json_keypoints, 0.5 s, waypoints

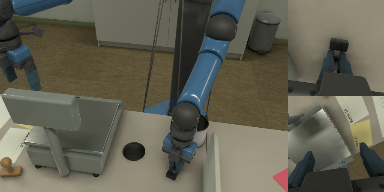R 728 -222 273, 0 0 -100, 0 -100 0, 94. L 601 240 13, 9 0 -100, -2 -100 0, 13. Camera 1083 389 741, -66 -37 -65, -49 87 1
{"right": {"points": [727.8, -222.1, 392.6, 727.7, -165.1, 272.6, 727.7, -279.1, 272.6]}, "left": {"points": [590.7, 240.6, 132.7, 600.7, 223.9, 13.2, 601.4, 256.9, 13.2]}}

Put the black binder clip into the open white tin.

{"right": {"points": [727.8, -222.0, 392.5, 727.8, -165.1, 272.5, 727.8, -279.1, 272.5]}, "left": {"points": [529.2, 232.8, 236.4, 528.8, 223.2, 116.4, 529.1, 243.2, 116.4]}}
